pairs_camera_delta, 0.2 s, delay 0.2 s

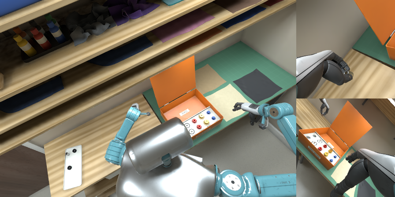R 537 100 938, 16 54 83, -55 -65 53, 96, tips 15 -12 123, 21 106 124, 4 106 125. L -69 107 1184, 15 53 83, 26 79 -55, 12, tips 15 -34 124, 21 -60 124, 3 -61 125. Base. Camera 1178, -16 -54 -83

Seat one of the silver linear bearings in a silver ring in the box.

R: position x=+0 y=+0 z=+0 rotation rx=+0.1 ry=+0.0 rz=+0.1 | L: position x=+96 y=-1 z=-27 rotation rx=+1.6 ry=+6.8 rz=+9.1 grip=-12 thumb thumb_x=+0 thumb_y=-18 thumb_z=-6 index index_x=-1 index_y=+9 index_z=-3 middle middle_x=+1 middle_y=+10 middle_z=-4 | base forward=+0 left=+0 turn_left=+0.0
